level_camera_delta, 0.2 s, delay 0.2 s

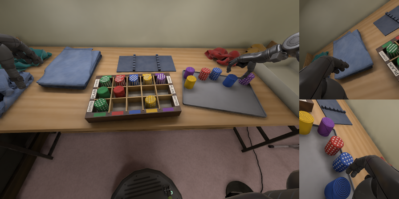R 480 378 481, 0 100 0, -59 0 81, 57, tips 15 11 124, 24 83 125, 7 83 125, -10 40 66, -22 39 59. L -361 230 278, 0 100 0, 19 0 -98, 96, tips 15 12 123, 21 -106 124, 4 -106 125, -13 -107 122, -28 -104 102. Base. Head -11 43. Camera 468, 2 79 61, 100 -3 0

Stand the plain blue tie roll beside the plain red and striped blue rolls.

R499530500500500500497t500503500i500497500m500497500r500500499l500500500 L500500500500500500500 B500500500
